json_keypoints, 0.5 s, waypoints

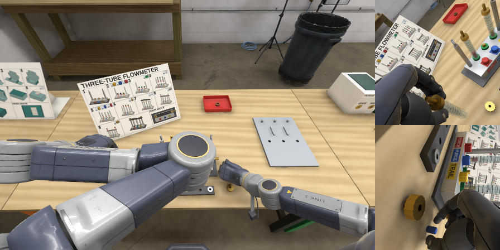R 451 -178 17, 69 -17 -71, 24 97 0, 11, tips 16 29 125, 15 66 126, 7 43 74, -10 40 66, -21 39 59. L 369 235 234, 3 -1 -100, -94 34 -4, 12, tips 15 -31 124, 23 -59 125, 6 -58 125, -10 -43 56, -22 -42 51. Base. Head 0 49. Camera 111 -2 699, 66 0 -75, 0 -100 0
{"right": {"points": [368.6, -157.5, 102.0, 447.3, -193.0, 17.2, 454.6, -163.1, 17.0], "thumb": [15.5, 28.6, 124.6], "index": [15.4, 65.8, 125.5], "middle": [6.6, 43.0, 73.8], "ring": [-9.8, 39.9, 65.9], "little": [-21.0, 39.0, 59.2]}, "left": {"points": [365.1, 236.6, 354.2, 353.7, 240.3, 233.7, 384.2, 229.3, 234.8], "thumb": [15.0, -31.2, 124.3], "index": [23.3, -58.9, 125.3], "middle": [5.6, -58.4, 124.8], "ring": [-10.4, -42.9, 55.6], "little": [-21.7, -41.6, 51.0]}, "base": [0.0, 0.0, 0.000], "head": [-0.002, 0.849]}

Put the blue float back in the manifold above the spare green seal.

{"right": {"points": [368.3, -156.8, 101.8, 448.4, -187.8, 17.4, 453.4, -168.5, 17.4], "thumb": [15.1, 37.5, 124.6], "index": [16.5, 55.0, 125.7], "middle": [6.5, 43.1, 74.0], "ring": [-9.9, 39.8, 65.6], "little": [-21.3, 39.3, 59.6]}, "left": {"points": [364.7, 236.4, 354.5, 359.3, 238.1, 234.3, 378.1, 231.3, 235.0], "thumb": [16.8, -52.9, 117.1], "index": [21.3, -47.6, 121.1], "middle": [5.3, -48.1, 119.8], "ring": [-10.7, -43.2, 55.2], "little": [-21.3, -41.5, 51.0]}, "base": [-0.1, 0.0, 0.000]}
